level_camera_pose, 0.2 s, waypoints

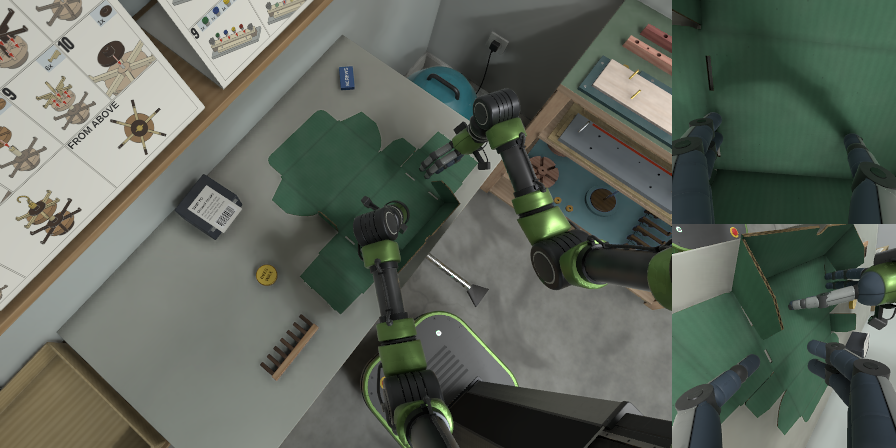R 242 1079 464, -62 71 -34, -61 -71 -36, 51, tips 0 -35 146, 12 33 147, -12 33 147. L 124 1143 316, -1 100 0, 68 1 73, 126, tips 0 76 145, 12 -75 146, -12 -75 146. Base. Camera 1159, -1 96 28, 100 1 0
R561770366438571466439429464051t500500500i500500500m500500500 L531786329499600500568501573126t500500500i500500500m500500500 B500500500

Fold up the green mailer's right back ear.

R555769380443572461446431452052 L531790328500600500568500573119t500495502i500511504m500513504
